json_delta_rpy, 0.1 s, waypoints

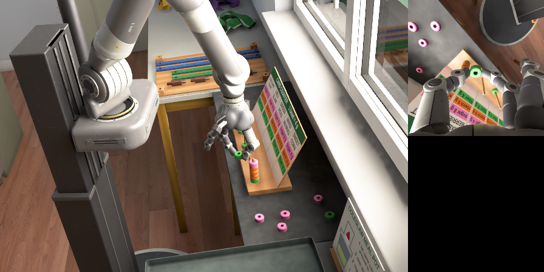R 409 37 143, 1 -1 -100, -83 56 -1, 23, tips 0 -25 176, 30 102 173, 0 21 178, -30 100 174. Camera 531 -1227 1083, -14 81 -56, 99 10 -11

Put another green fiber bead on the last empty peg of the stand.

{"arm": {"position": {"x": 26.2, "y": 91.6, "z": 6.0}, "rotation": {"roll": 0.4, "pitch": 0.2, "yaw": 0.1}, "grip": 0.06, "thumb": {"thumb_x": 0.0, "thumb_y": 6.5, "thumb_z": -1.6}, "index": {"index_x": 0.0, "index_y": -6.0, "index_z": 2.8}, "middle": {"middle_x": 0.0, "middle_y": -9.6, "middle_z": -2.8}, "ring": {"ring_x": 0.0, "ring_y": -5.0, "ring_z": 2.0}}}
